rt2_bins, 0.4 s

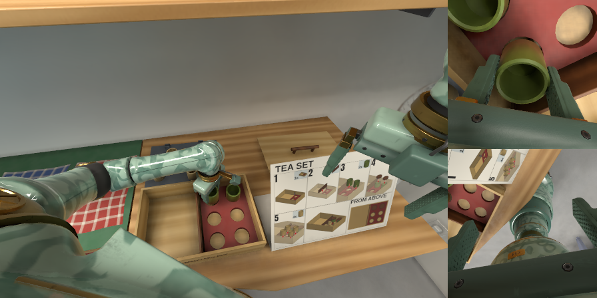R 343 -116 389, 0 1 -100, -21 -98 -1, 110. L 374 203 64, -1 0 -100, -99 15 1, 52. Base. Head 25 48. Camera 116 33 641, 61 28 -74, 42 -91 0

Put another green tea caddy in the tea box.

0 128 128 128 128 128 128 0 127 129 123 128 128 128 146 128 128 128 128 128
